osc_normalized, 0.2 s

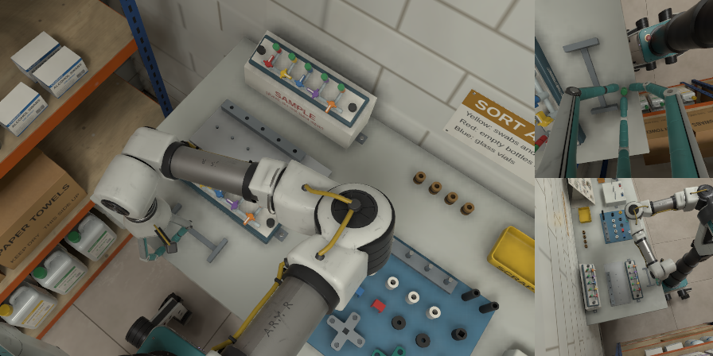R 302 71 16, -1 -3 -100, -67 74 -2, 23, tips 0 -17 199, 16 9 200, -15 9 199. Base. Camera 191 -249 1006, 32 20 -92, 54 -84 0

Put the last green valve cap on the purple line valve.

[-0.002, 0.003, -0.006, 0.000, 0.000, 0.000, 0.74, 0.000, 0.000, 0.000, 0.000, 0.000, 0.000, 0.000, 0.000, 0.000, 0.000, 0.000, 0.000]
